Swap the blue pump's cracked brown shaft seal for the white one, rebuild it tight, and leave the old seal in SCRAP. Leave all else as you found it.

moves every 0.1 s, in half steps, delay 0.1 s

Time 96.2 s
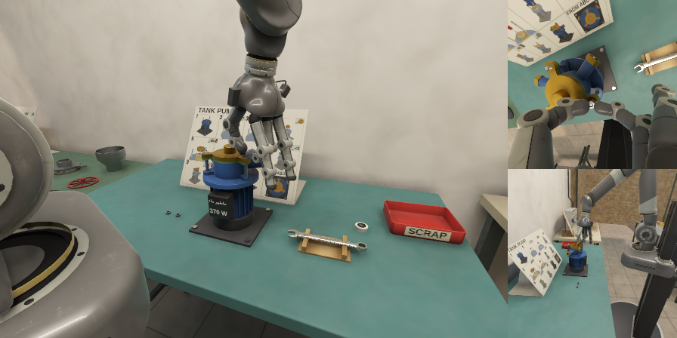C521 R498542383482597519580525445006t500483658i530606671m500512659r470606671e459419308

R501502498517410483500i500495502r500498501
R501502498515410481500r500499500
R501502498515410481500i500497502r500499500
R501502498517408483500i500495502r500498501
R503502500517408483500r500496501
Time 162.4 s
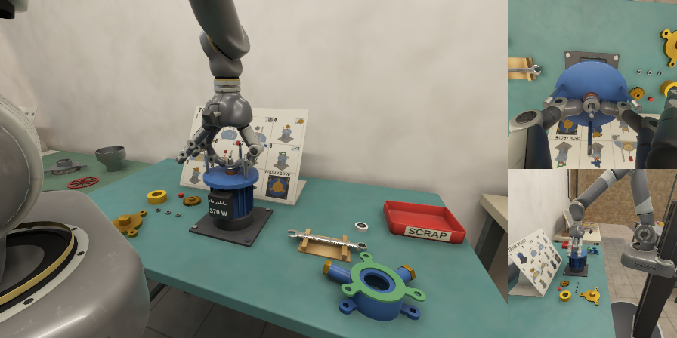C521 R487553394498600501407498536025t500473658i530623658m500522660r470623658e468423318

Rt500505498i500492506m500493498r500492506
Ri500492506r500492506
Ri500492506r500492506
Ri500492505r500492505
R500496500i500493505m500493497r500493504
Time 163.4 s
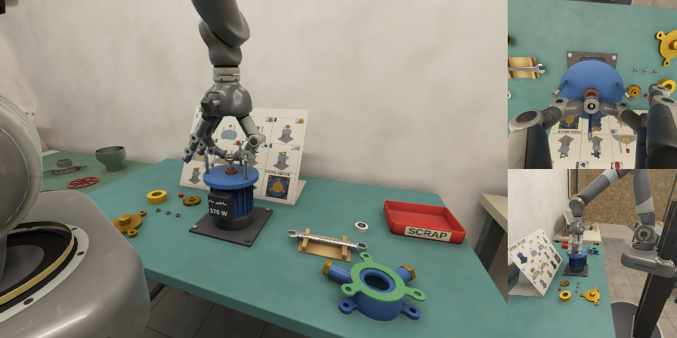C521 R487545394498600501407498536023t500474657i530606672m500521660r470600674e464421314

R472468519i500501499r500496501
R448486537
R427506552500500503500r500497501
R418522557502500504500
R415528558502500504500
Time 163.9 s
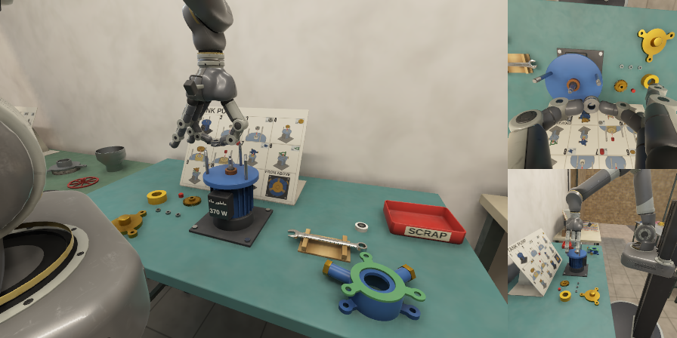C521 R476540401497600501407497536023t500474657i530603673m500521660r470595676e463421317

R414532557502500504500
R417536556502500504500
R419542556504500505500
R419544556504500505500
R419546553504500505500
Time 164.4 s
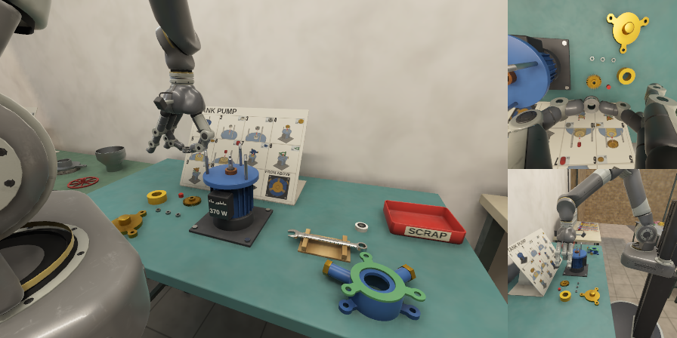C521 R452550417494600502407494537023t500474657i530602674m500521660r470595676e466428333

R421550554504498505500
R424554552504500505500
R427558552504500505500
R430564548504500505500
R433568546
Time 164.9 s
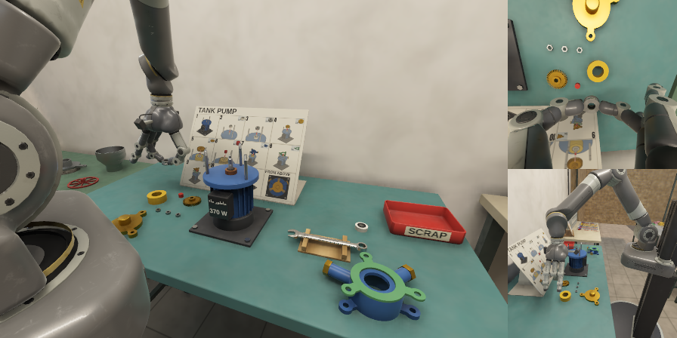C521 R428567434490599503407489536023t500474657i530602674m500521660r470595676e462443357

R445574540505500503500
R455580532
R472572519
R489558509
R500538503503500502500
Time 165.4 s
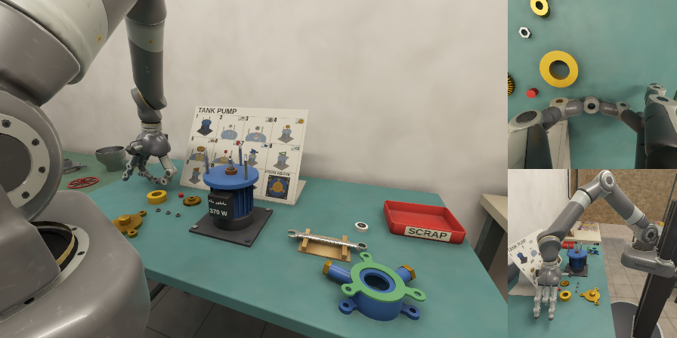C521 R415587442488599504408487536023t500474657i530602674m500521660r470595676e456456370

R503522500
R503510500
hold
R500500500
hold
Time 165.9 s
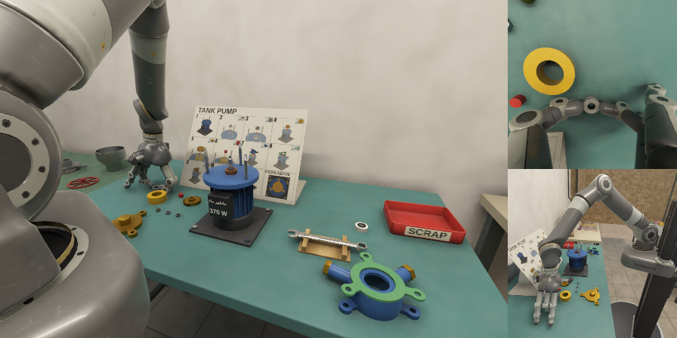C521 R416591442487599505408486536023t500474657i530602674m500521660r470595676e457458371

Rt500503499i500504497m500494497
Rt500501500i500502499m500498499
Rt500499500i500501500m500501500
Rt500498500m500502500
Rt500496500m500503500
Ri500499500m500503500
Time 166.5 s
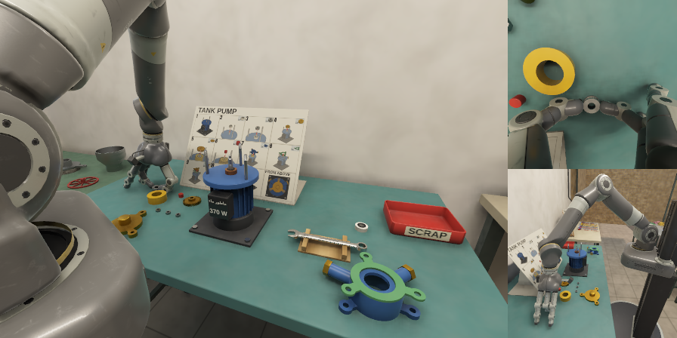C521 R415591442487599505408486536027t500473658i530602674m500523660r470595676e457458371

Ri500505497m500504500r500507497
Rt500499500i500514491r500516491
Ri500518488r500517491
Ri500514489r500516490
Rt500501500i500507494r500514490
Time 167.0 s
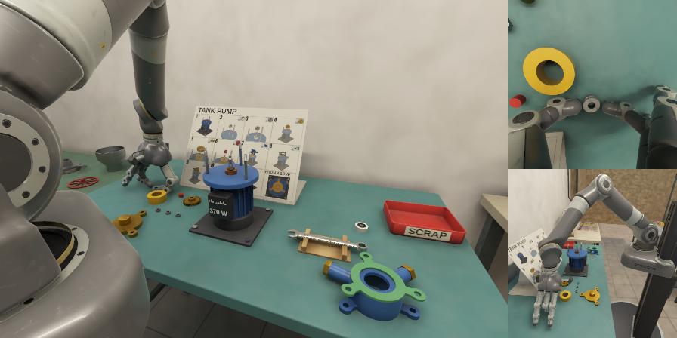C521 R416591442487599505408486536033t500470658i530616664m500527660r470611668e457458371

Ri500505496r500511491
Ri500508493
Rr500504496
Ri500505496r500502498
R501494498t500499500m500501500
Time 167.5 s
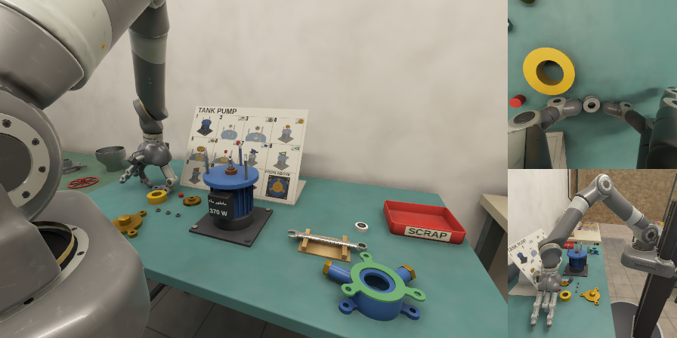C521 R416591442487599505408486536032t500471658i530622659m500527660r470623658e457458371

R501466498
R505434496
R523412484498500499500
R541408473
R556412461498500499500e517438434
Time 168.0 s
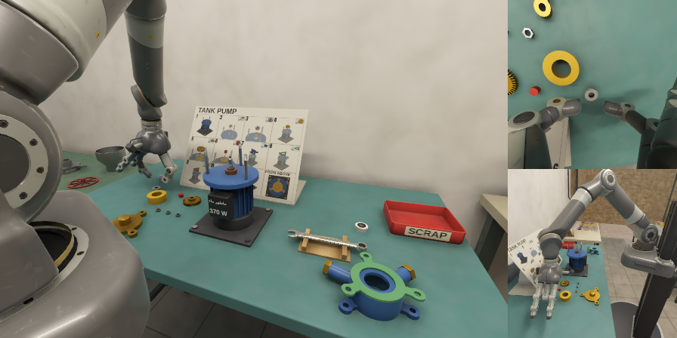C521 R419576440488599506408486536034t500470658i530625657m500528660r470624657e460447361

R567420454498500496500
R574428450
R578436447497500498500
R582442445495500497500
R582444443495500497500
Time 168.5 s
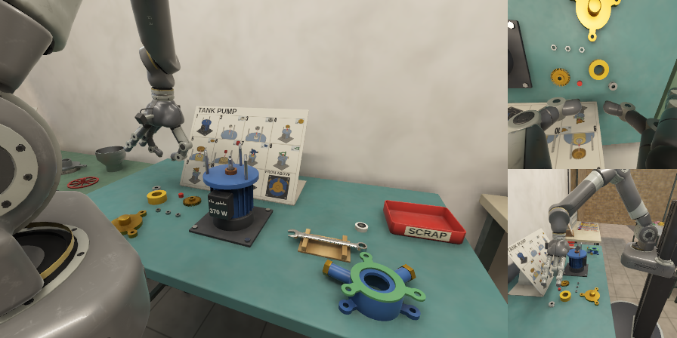C521 R439555427490599505407489536034t500470658i530625657m500528660r470624657e465431340

R583448444495500497500
R587452442
R587456442497500498500
R588458440498500496500
R590462438496500495500
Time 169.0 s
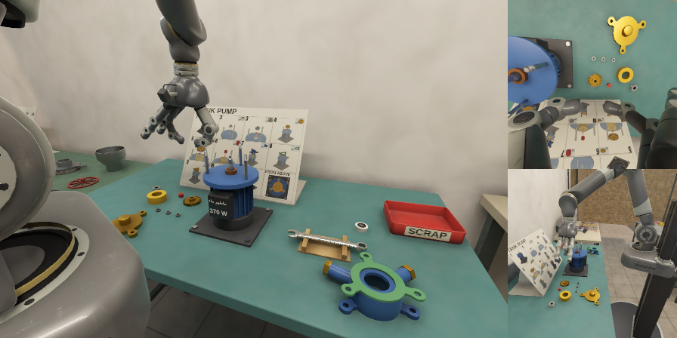C521 R462542411493600504407492536034t500470658i530625657m500528660r470624657e463422320

R590468438
R591480439
R583494444497502498500
R555518463
R525536486
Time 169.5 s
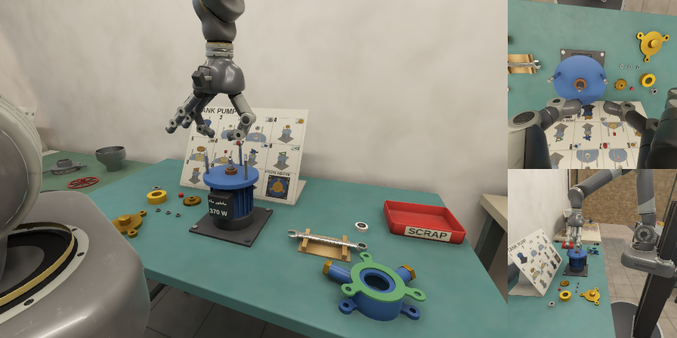C521 R486536395495600503407494536034t500470658i530625657m500528660r470624657e461420311

R508528496
hold
R498498499
hold
hold
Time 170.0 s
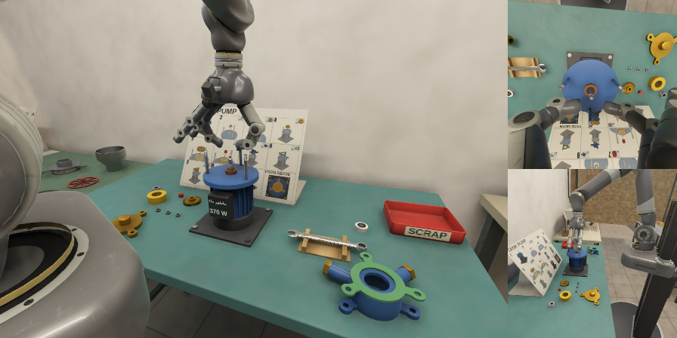C521 R487541393495600502407495537034t500470658i530625657m500528660r470624657e463420312

hold
hold
R502510501
R502520501
R500534500
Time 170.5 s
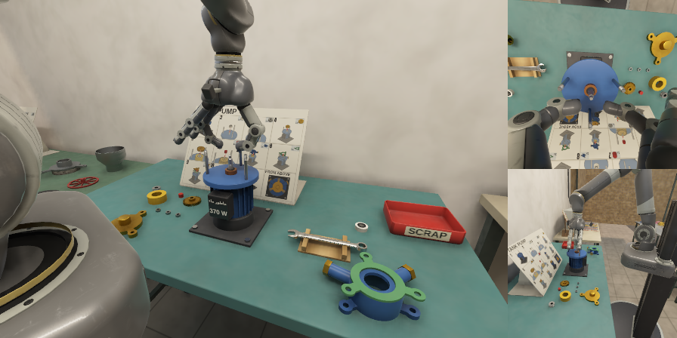C521 R487543394495600502407495537034t500470658i530625657m500528660r470624657e464421314

R498546499
R498550499
R500546500
R500534500
R501522498
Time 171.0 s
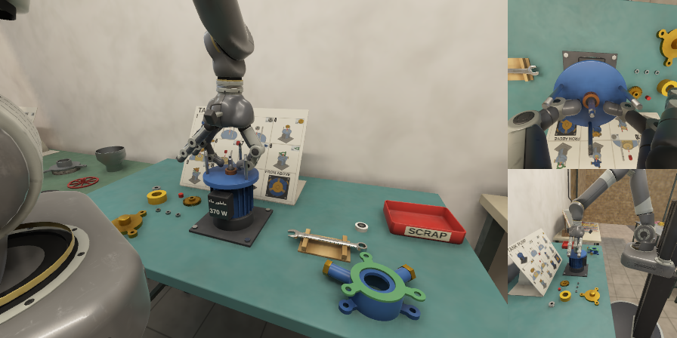C521 R487555394495600501407495537034t500470658i530625657m500528660r470624657e470423319

R501512498
hold
hold
Rt500504501m500496500
Rt500505500m500495500
hold
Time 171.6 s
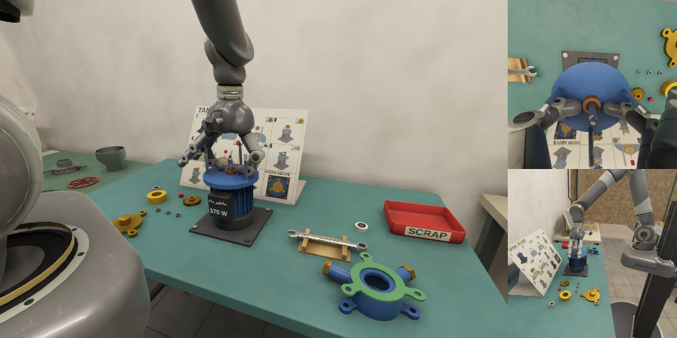C521 R487557394495600502407495537033t500471657i530625657m500527660r470624657e470424320

Rt500503500m500495500
Rt500499500m500498499
Rt500500499i500496503m500496498r500497503
Rt500502498i500493506m500493496r500494505
Ri500493506r500492506
Rt500505499i500492506m500493498r500492506
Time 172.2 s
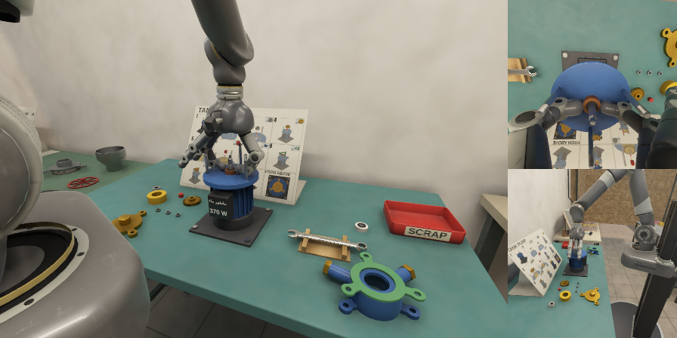C521 R487557394495600502407495537026t500473657i530621660m500523659r470622659e470424320

Ri500492506r500492506
Ri500492506r500492505
Ri500492505r500492505
Ri500492505m500492497r500492505
R500496500i500493504r500493504
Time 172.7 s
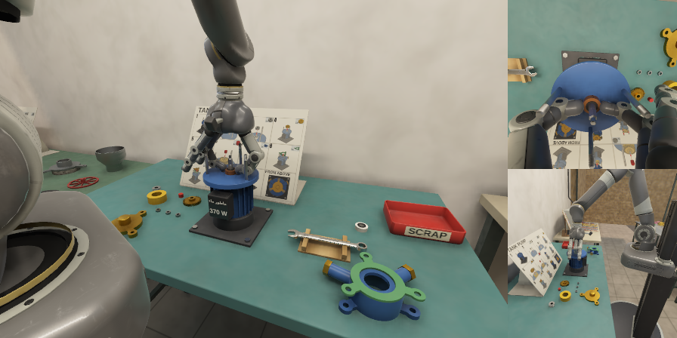C521 R487557394495600502407495537025t500474657i530610669m500522660r470609668e470424320

R500480500i500492504r500493504
R500460500m500493497r500493504
R500452500i500494503r500494503
R500452500i500494502r500494503
R502452501
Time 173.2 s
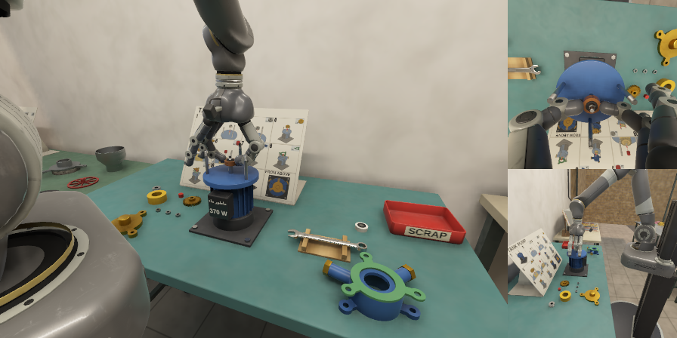C521 R487548394495600502407495537024t500474658i530598675m500522660r470598674e466421315

R507452500
R534454497500502500500
R566458497500506500500
R591470495499508502500
R606480496500508503500
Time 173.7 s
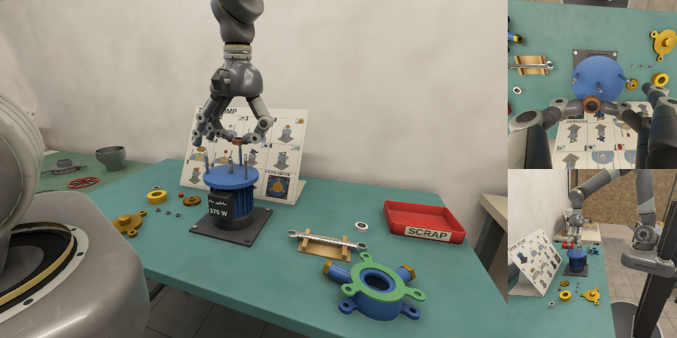C521 R495536393496600503408495538024t500474658i530594676m500522660r470595676e464420312

R613490496502510501500
R614496494500512500500
R612500493500514500500
R611504495502514501500
R611510495502514501500
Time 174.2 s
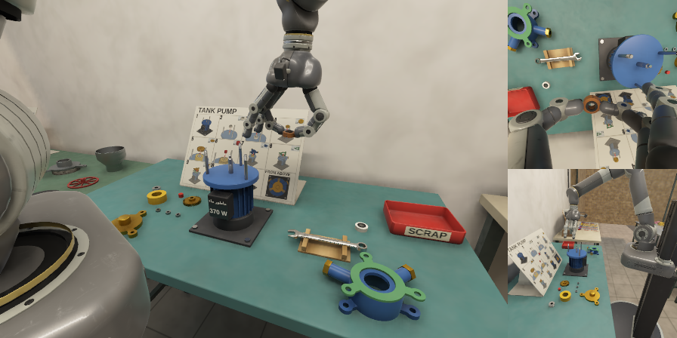C521 R529533392494600504413493549024t500474658i530594676m500522660r470595676e481426316

R613514496501514498500
R611518495501514498500
R609522494503514500500
R609528494503514500500
R608532495502514501500
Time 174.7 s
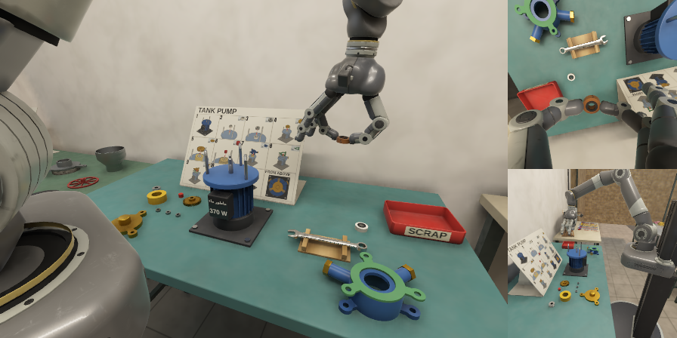C521 R557537391493600506420491559024t500474658i530594676m500522660r470595676e496436321

R604538497502514501500
R603546496503514500500
R598554496501514498500
R591562495501512498500
R583574497503510500500
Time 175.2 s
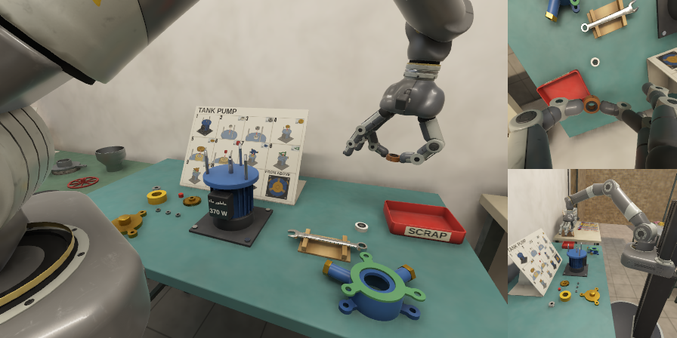C521 R589551389492599507430489570024t500474658i530594676m500522660r470595676e519460328

R573582497503510500500
R554590499501510498500
R536592501501508498500
R520578502501506498500
R509556501
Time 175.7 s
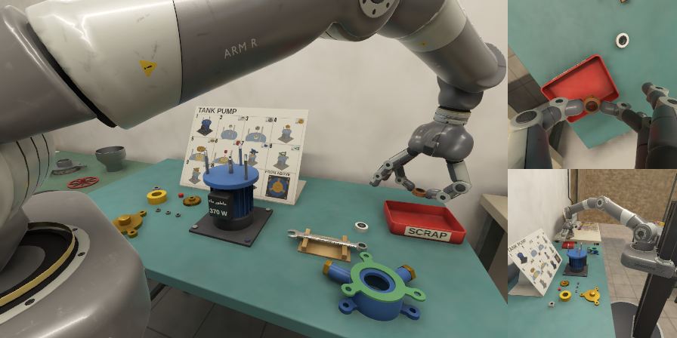C521 R604575388491599508436488576024t500474658i530594676m500522660r470595676e529483332

R500528503
hold
R500498500501500498500
hold
hold
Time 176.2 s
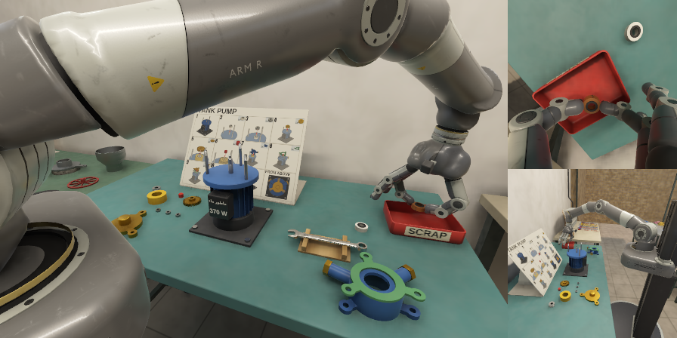C521 R605580389492599509437488577024t500474658i530594676m500522660r470595676e530484332

hold
R498508499
R500518497
R501532498
R500542500
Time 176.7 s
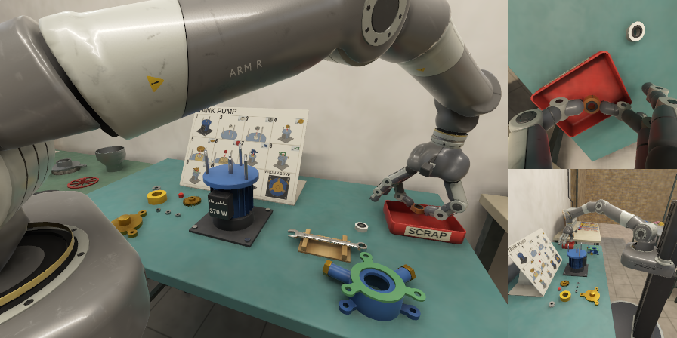C521 R605583388492599509437488577024t500474658i530594676m500522660r470595676e530486332

R500540500
R500528500
hold
R500504500
hold
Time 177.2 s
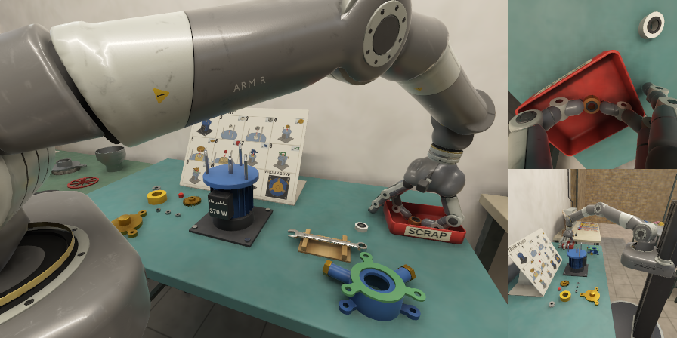C521 R605591388492599509437488577024t500474658i530594676m500522660r470595676e531489332

hold
Rt500504498m500495498
Rt500501499m500498499
Rt500499500m500501500
Rt500498500m500502500
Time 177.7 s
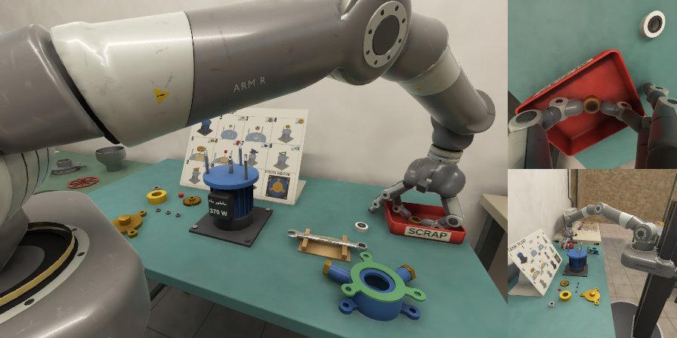C521 R605591388492599509437488577026t500473657i530594676m500523660r470595676e531490332

Rt500496500m500503500
hold
Ri500504498m500502500r500504498
hold
hold
Rt500499501
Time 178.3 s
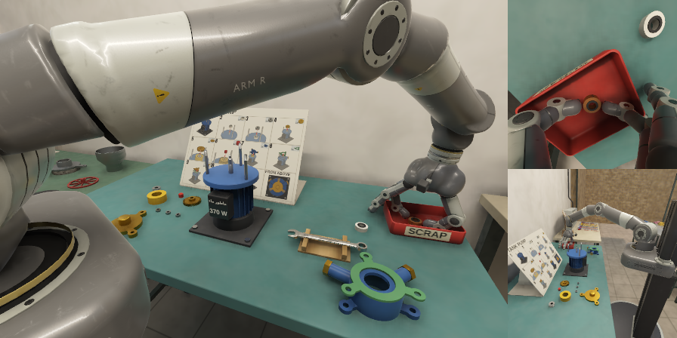C521 R605591388492599509437488577033t500470657i530598674m500526660r470599674e531489332

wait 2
R500466500t500498501m500501500
R494436498
R466434496t500499500i500511495r500511494
R437456492498500499500t500501500i500514492m500501500r500518489
R415474492495502497500i500519488r500519488
